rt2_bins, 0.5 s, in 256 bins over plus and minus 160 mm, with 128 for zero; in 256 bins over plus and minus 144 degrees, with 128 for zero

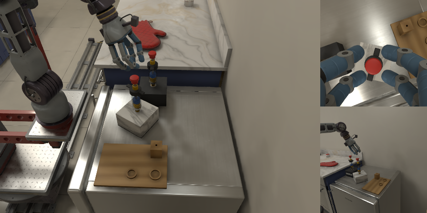R 762 -151 296, 42 -15 -90, -32 -95 1, 20, tips 19 -19 147, 18 18 147, -18 18 147, -18 -18 147. Base. Camera 872 -805 746, -3 71 -70, 100 4 0

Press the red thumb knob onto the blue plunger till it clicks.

0 76 146 172 128 128 128 153 128 119 128 128 137 128 128 136 128 128 120 128 128 128 128
